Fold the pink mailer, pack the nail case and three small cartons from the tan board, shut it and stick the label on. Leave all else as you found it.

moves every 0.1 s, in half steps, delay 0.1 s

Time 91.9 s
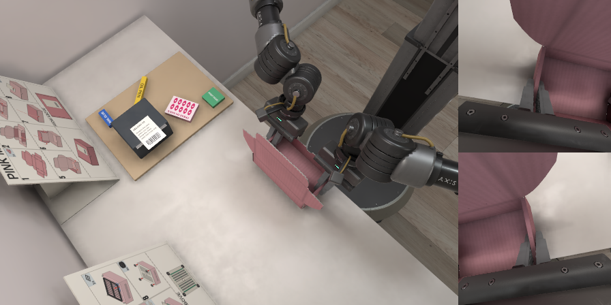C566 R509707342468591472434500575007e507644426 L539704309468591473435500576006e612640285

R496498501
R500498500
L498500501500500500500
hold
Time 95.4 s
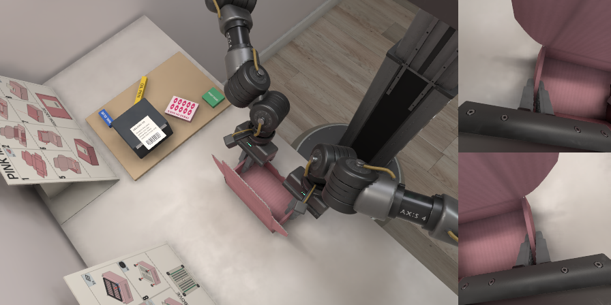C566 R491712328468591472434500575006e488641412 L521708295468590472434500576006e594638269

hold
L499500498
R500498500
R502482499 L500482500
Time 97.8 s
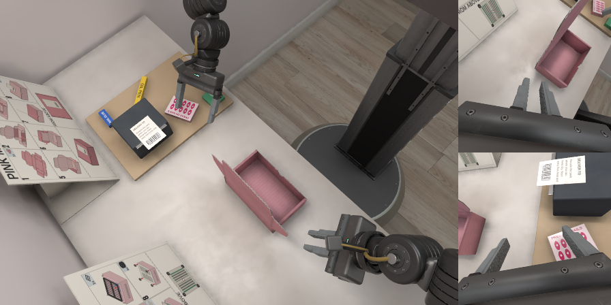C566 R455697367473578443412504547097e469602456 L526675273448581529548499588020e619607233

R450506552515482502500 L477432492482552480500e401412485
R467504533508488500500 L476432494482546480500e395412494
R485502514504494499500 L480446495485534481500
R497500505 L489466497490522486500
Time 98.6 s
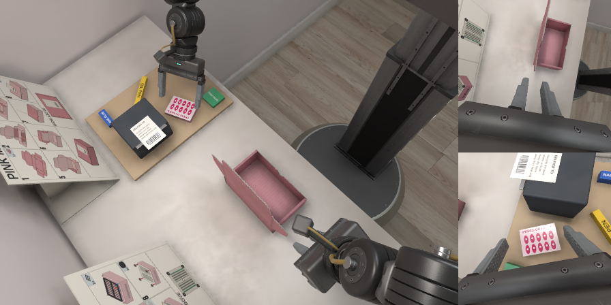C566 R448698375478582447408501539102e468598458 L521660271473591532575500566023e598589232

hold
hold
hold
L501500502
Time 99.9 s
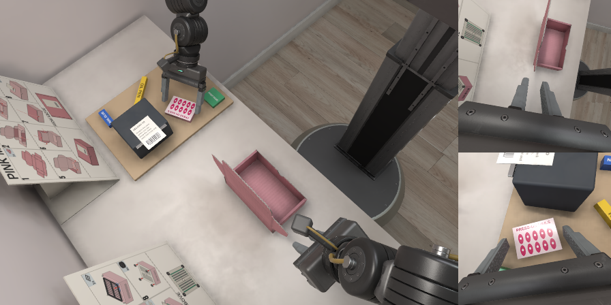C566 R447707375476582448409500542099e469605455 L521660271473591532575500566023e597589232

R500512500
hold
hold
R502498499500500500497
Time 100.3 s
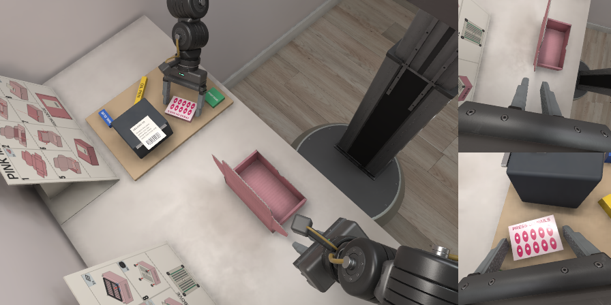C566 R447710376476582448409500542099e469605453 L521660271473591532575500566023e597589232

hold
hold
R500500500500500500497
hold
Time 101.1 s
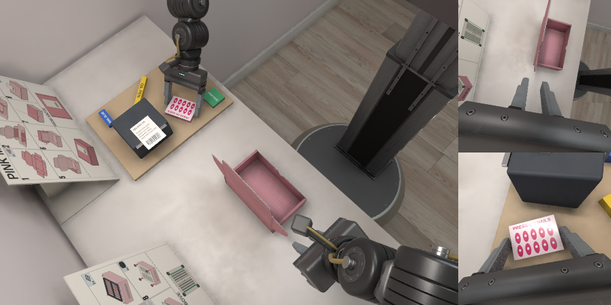C566 R447710376476582448409500543087e469605453 L521660271473591532575500566023e597589232

R500500500500500500497
hold
R500498500500500500497
hold
R500500500500500500497
hold
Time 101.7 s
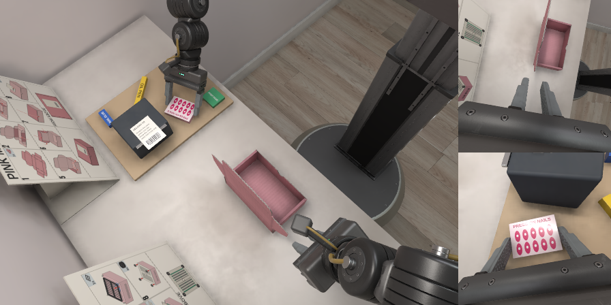C566 R447710376476582448409500543084e469605453 L521660271473591532575500566023e597589232

hold
R500498500500500500497
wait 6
R502498499
hold
hold
R500500500
hold
R502478499
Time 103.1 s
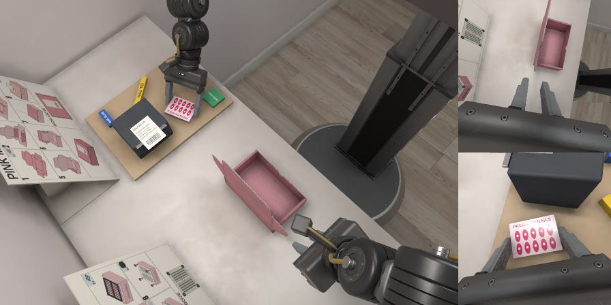C566 R447709375476582448409500543083e469605454 L521660271473591532575500566023e597589232

R505436497501500502500
R521412484502498506500
R547416467503494512500
R572440450506490517500
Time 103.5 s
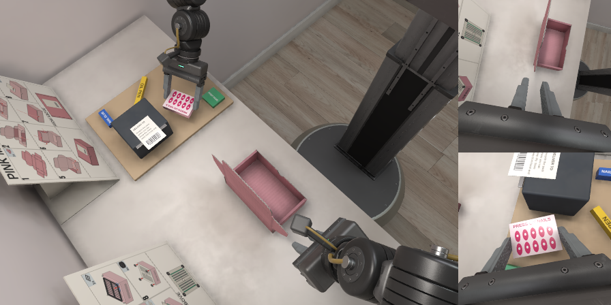C566 R450697374474582448409498542083e468599457 L520660271473591532575500566023e597589232

R584460441507490519500e495520472
R586476432505492517500e494538454
R583488429503498512500
R580494425502504508500
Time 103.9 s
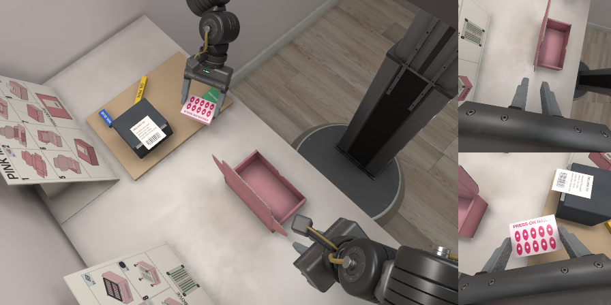C566 R468690359467580450408484536083e467605450 L521660271473591532575500566023e597589232

R579500422501510504500
R576506418498516501500
R571510415495520497500e520572404
R568512414496522493500e529572404
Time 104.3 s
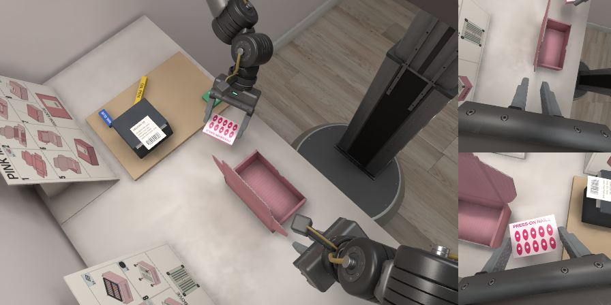C566 R481690345462580453412483544083e469616438 L521660271473591532575500566023e597589232

R566514412496524491500
R566516412493528489500
R566518412493528489500
R564518413493528489500
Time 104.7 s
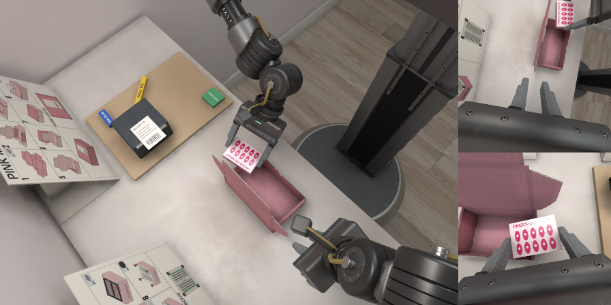C566 R495694325459580457421492561083e480634415 L521660271473591532575500566023e597589232

R566518412493528489500
R560516422496526491500
R546512438496520493500
R529508461497512495500
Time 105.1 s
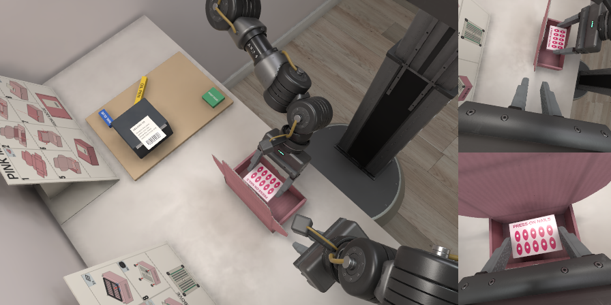C566 R506697311457582462432498573083e490641401 L521660271473591532575500566023e597589232

R512502482
hold
hold
hold
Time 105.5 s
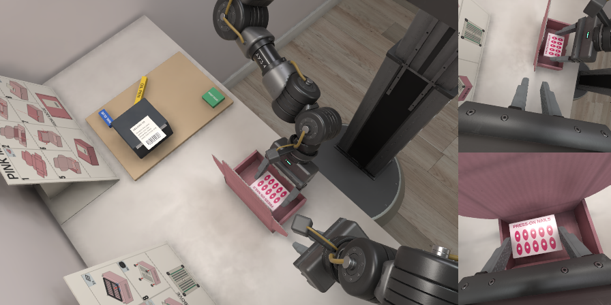C566 R509698307457582462434500576083e494643395 L521660271472591532575500566023e597589232

R500526500
R502552499
R501562502
R500550500
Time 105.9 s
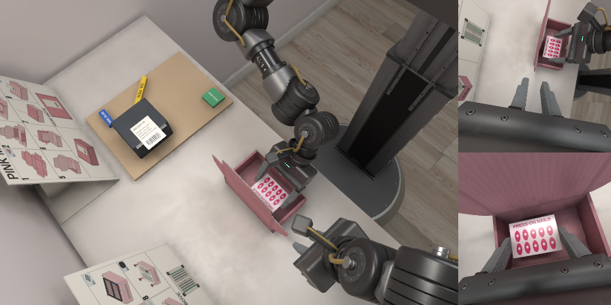C566 R508706307457582462434500575083e494643393 L521660271472591532575500566023e597589232

R501538502
R502526501500500500511
R502514501
hold
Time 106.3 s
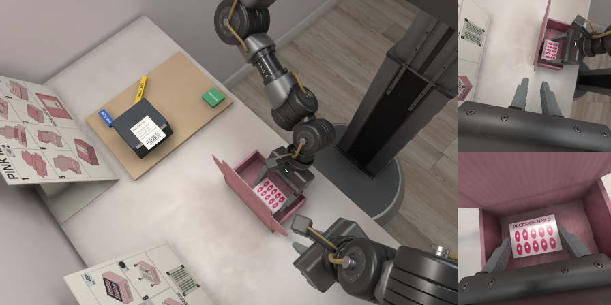C566 R509712308457582462434500575087e495643392 L521660271472591532575500566023e597589232

R500500500
hold
hold
R501458502
R498418507500496500496
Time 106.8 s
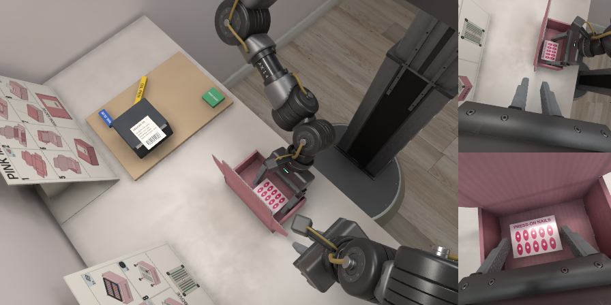C566 R509711308457582462434500575094e495643392 L521660271472591532575500566023e597589232

R482408527500482500500
R469430556500466500500e463490603
R456460576500454500500e462486632
R452482585500446500497e461472636
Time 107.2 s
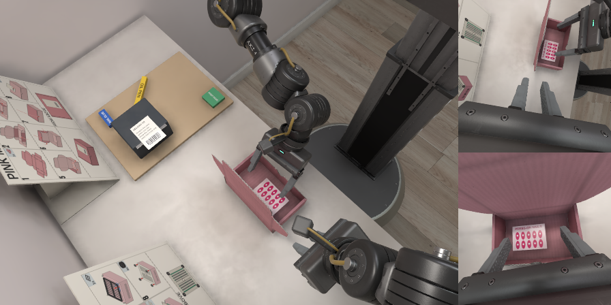C566 R505695314463582456424500564090e490642404 L521660271472591532575500566023e597589232

R453498589500444500500
R453500589500444500497
R455504590500444500500
R455506588500446500497
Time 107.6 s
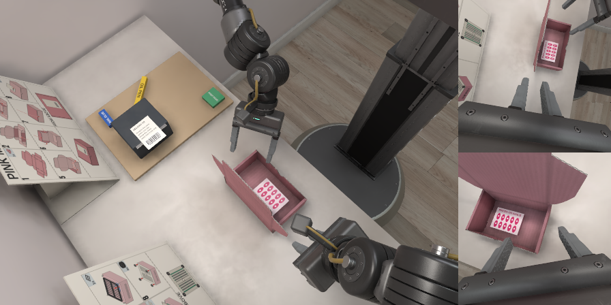C566 R496694332482582446405500531084e481634429 L521660271473591532575500566023e597589232

R456508592500444500500
R456506592500444500497
R454506593500444500500
R455504590499446498497
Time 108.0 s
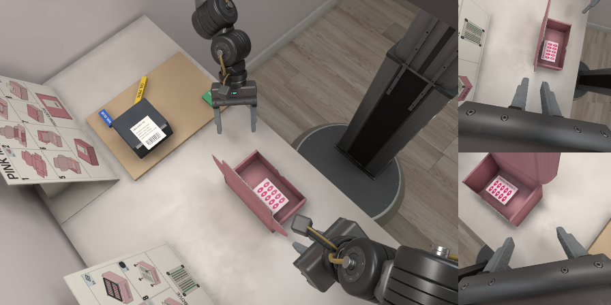C566 R486696353506582443401499488078e473614450 L521660271472591532575500566023e597589232

R455506590499446498500
R456506592499444498497
R454506595500444500500e480452511
R458504592500446500497
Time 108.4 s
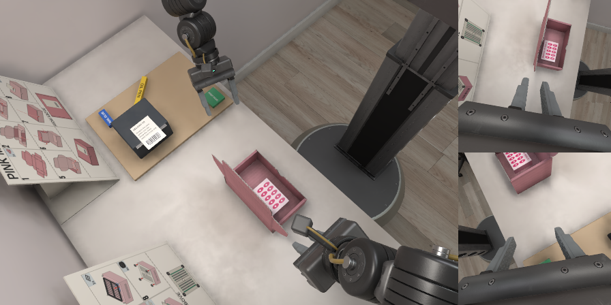C566 R478697369525582448410500456072e471606456 L521660271472591532575500566023e597589232

R464504576500456500500
R473502557502468499497
R485502531502482499500
hold
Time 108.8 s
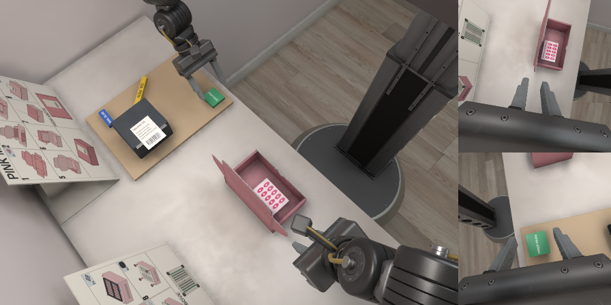C566 R471698384538582457426500433066e468600456 L520660271473591532575500566023e597589232

R502500499500498500500
hold
hold
R499524502500500500497
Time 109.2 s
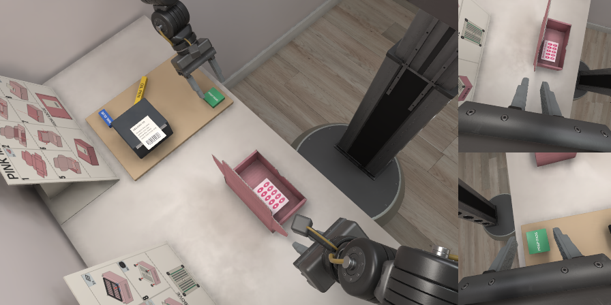C566 R471698384539582458427500432066e467600455 L521660271472591532575500566023e597589232

R497546503
R497552503
R498542501
R500532500
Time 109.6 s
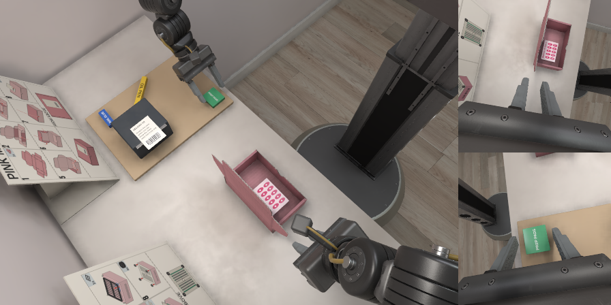C566 R470706384540582458427500432063e468605451 L520660271473591532575500566023e597589232

R502524501
hold
R500504500
hold
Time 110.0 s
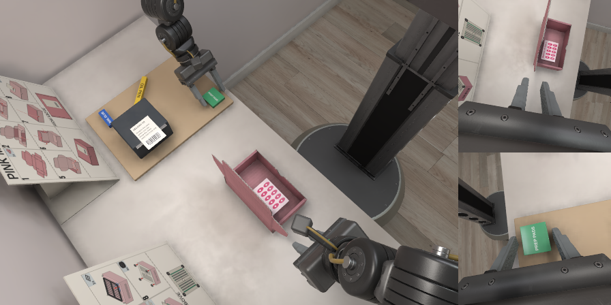C566 R471709384539582458427500432063e468607450 L521660271472591532575500566023e597589232

R500500500500500500497
hold
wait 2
R500500500500500500497
hold
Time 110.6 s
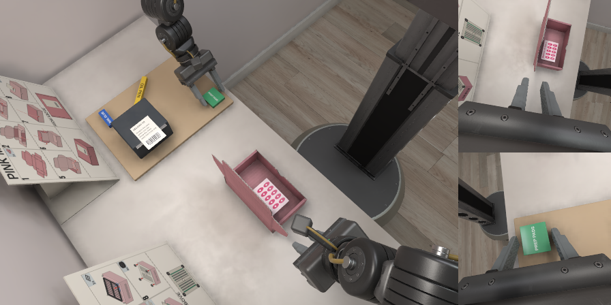C566 R471709384539582458427500432060e468607450 L521660271472591532575500566023e597589232

R500500500500500500497
hold
R500498500500500500497
hold
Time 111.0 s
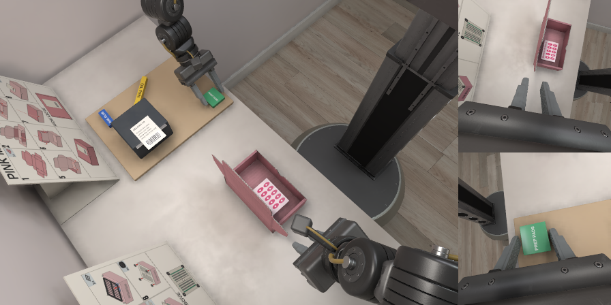C566 R471710384539582458427500432055e468607450 L521660271473591532575500566023e597589232

R500498500500500500497
hold
R500500500500500500497
hold
R500500500500500500497
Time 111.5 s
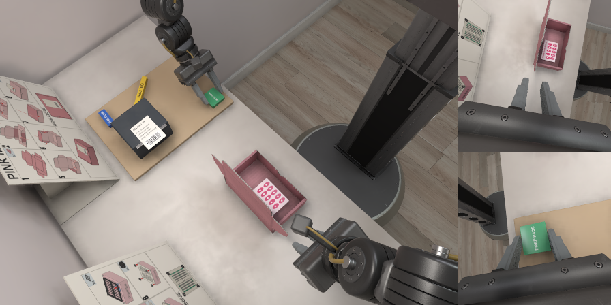C566 R471709385539582458427500432047e468607450 L521660271472591532575500566023e597589232

hold
hold
R500500500500500500497
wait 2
R501456496
R501416489500504500500
R503400462500518500500
R509420433501534498500
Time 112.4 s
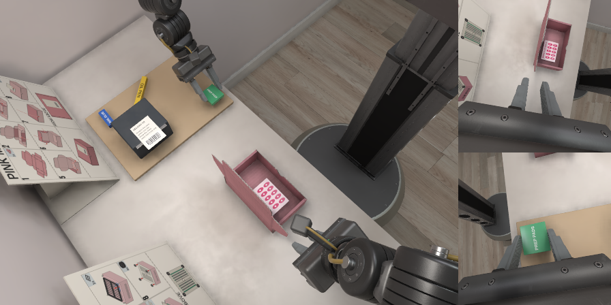C566 R470699383538582457426500433047e468600455 L520660271473591532575500566023e597589232

R519446406501546498500
R527472396499554498500
R536492393499556498500e506538476
R542500398500558500500e507548463
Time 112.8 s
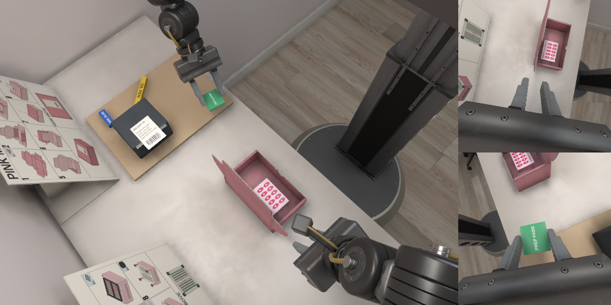C566 R474690367526582449410501456047e468602455 L521660271472591532575500566023e597589232

R548506401500556500500
R551510404500556500500
R551512404500556500500
R552514406501556502500
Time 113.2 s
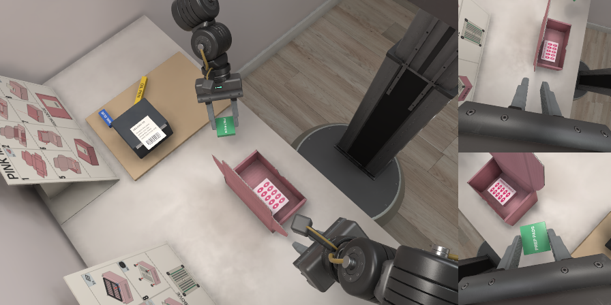C566 R482691347505582443400502494047e470613446 L521660271473591532575500566023e597589232

R552514406501556502500
R552514408501554502500e549584396
R552514408501554502500e558580390
R555516409501556502500e567572383
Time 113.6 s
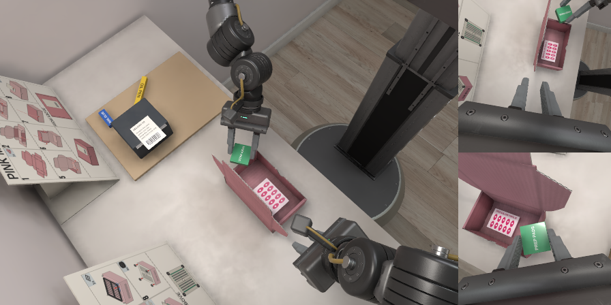C566 R494694326480582446407501536047e481634422 L521660271473591532575500566023e597589232

R555514411501556502500e565556378
R552512414501552502500e559534371
R541510429501544502500
R532508448501532502500
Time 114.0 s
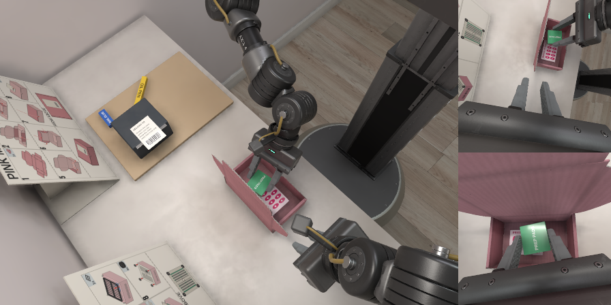C566 R503697310464582456424501565047e490642404 L521660271472591532575500566023e597589232

R516504473501518502500
hold
hold
hold
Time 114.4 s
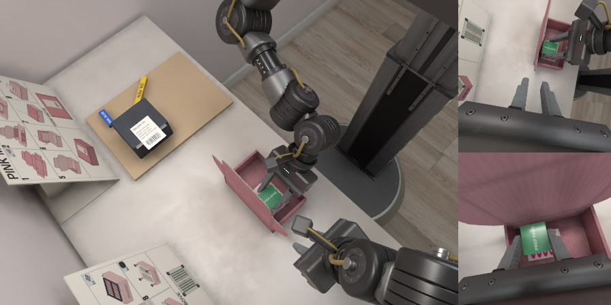C566 R507698303456582463435500576047e495643391 L521660271472591532575500566023e597589232

R500500500
R500512500
R500530500
R500542500
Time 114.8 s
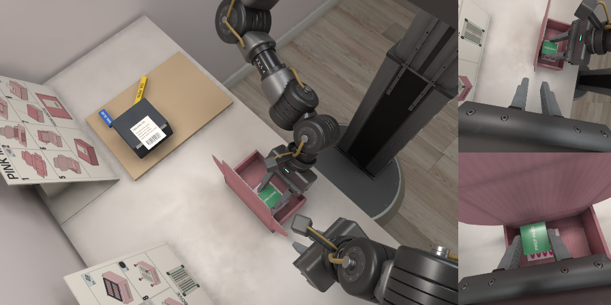C566 R507698303457582462434500576047e495643391 L521660271472591532575500566023e597589232

R500542500
R500534500
R500524500
R502514499499500498509
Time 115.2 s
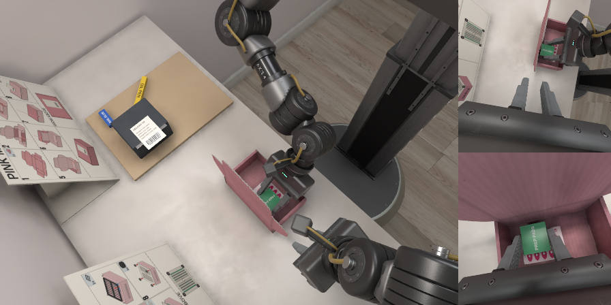C566 R507707303456582462434500576047e495642389 L521660271473591532575500566023e597589232

hold
R501502502500500500500
hold
R500500500
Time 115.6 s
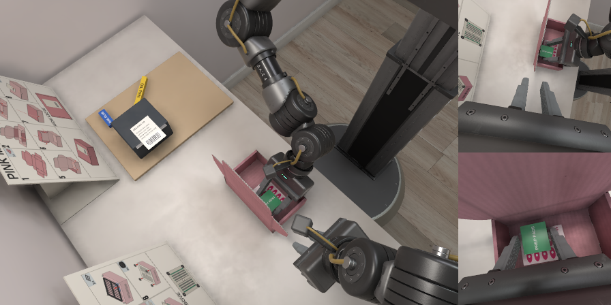C566 R507708303457582462434500576056e496643389 L521660271472591532575500566023e597589232

hold
hold
R497456503501496502500
R488412509501492504500
R469394525505480513500
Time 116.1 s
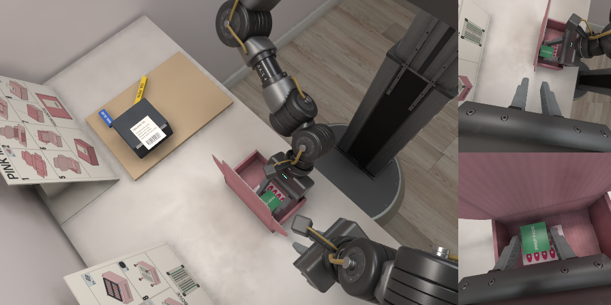C566 R507706303457582462434500575056e495642390 L521660271472591532575500566023e597589232

R449404540508468523503
R435416550510458529500
R427422554510452530500
R430430556512452532500
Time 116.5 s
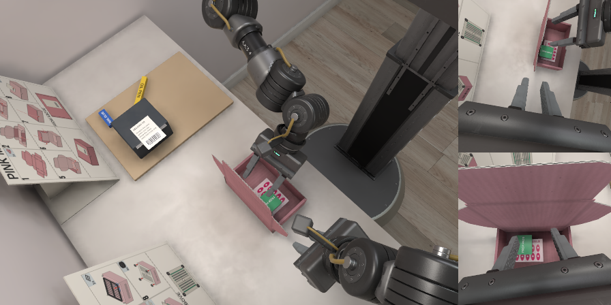C566 R497684311455577456419485557059e483636405 L521660271472591532575500566023e597589232

R429432554512452532500
R431440553512452530500e444440577
R431448553512450530500e435418575
R426452550514450529503e434406573
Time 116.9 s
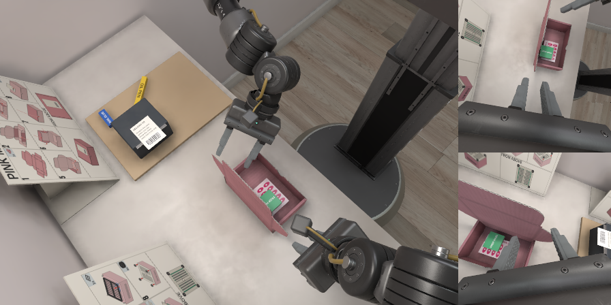C566 R485673321455572448411466529059e475629417 L521660271472591532575500566023e597589232

R428464548515450527500
R427468546517450525500
R427474546519450524503
R428480541520452522500
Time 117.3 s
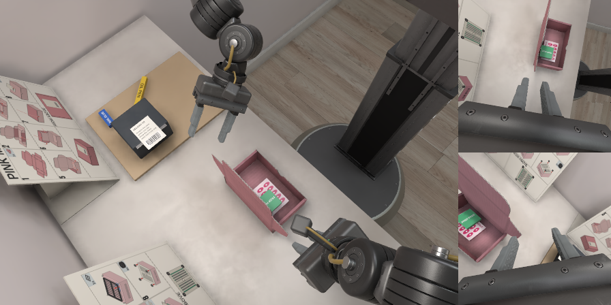C566 R470664330461570440415447493062e465611433 L520660271473591532575500566023e597589232

R426486540522450521500
R425492538522450521500
R427498538523450519503
R425502536525450518500
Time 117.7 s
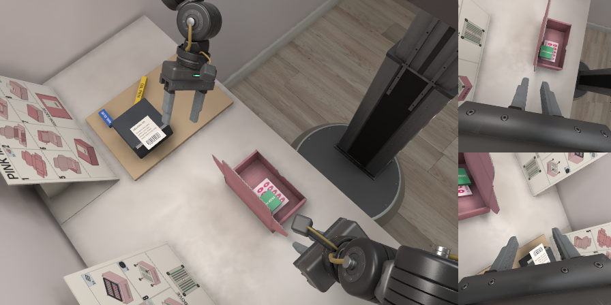C566 R456661339471574439433439458064e462599444 L521660271472591532575500566023e597589232

R427506536525450518500
R426510534525452518500
R426512534527452518503
R424512534527452518500
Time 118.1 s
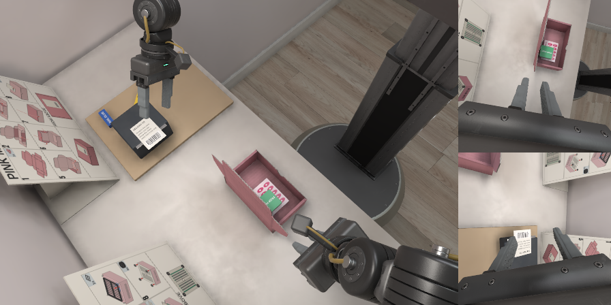C566 R441662346482581445460442429067e460592445 L521660271472591532575500566023e597589232

R422512535527452518500
R422512535528452520500e481472458
R422514535528450520503e481474449
R422512535528452520500
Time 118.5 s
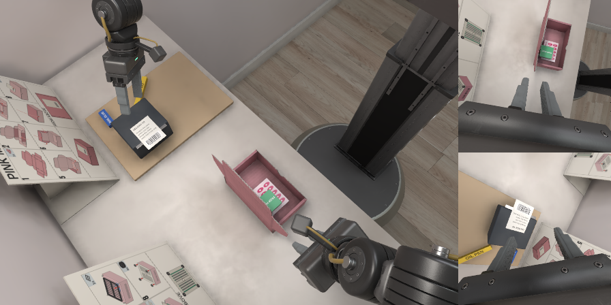C566 R426665353489589456494455411070e457587439 L521660271472591532575500566023e597589232

R422512535527452518500
R420512535528452520500
R419512538530450519503
R421512537530450519500
